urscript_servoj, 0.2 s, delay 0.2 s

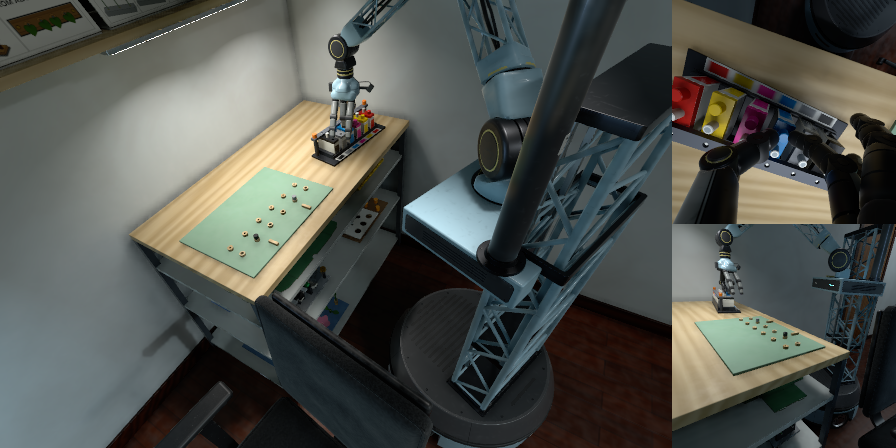R joints 33 47 38 96 -31 51 -107, 752 -63 928, -3 5 -100, -56 82 6, 10, tips 0 -19 176, 30 95 176, 0 15 178, -30 100 174. Torso joints 516. Base. Camera -237 684 1606, 60 -38 -70, -61 -79 -9
servoj([0.5681, 0.8138, 0.6644, 1.6780, -0.5494, 0.8845, -1.8601])
rq_move(238)
set_thumb([0.000, -0.019, 0.176])
set_index([0.030, 0.095, 0.176])
set_middle([0.000, 0.015, 0.178])
set_ring([-0.030, 0.100, 0.174])
set_torso([0.516])
set_base([0.000, 0.000, 0.0000])

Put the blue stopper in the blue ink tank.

servoj([0.5675, 0.8152, 0.6634, 1.6782, -0.5504, 0.8827, -1.8596])
rq_move(235)
set_thumb([0.000, -0.020, 0.176])
set_index([0.030, 0.094, 0.176])
set_middle([0.000, 0.016, 0.178])
set_ring([-0.030, 0.100, 0.175])
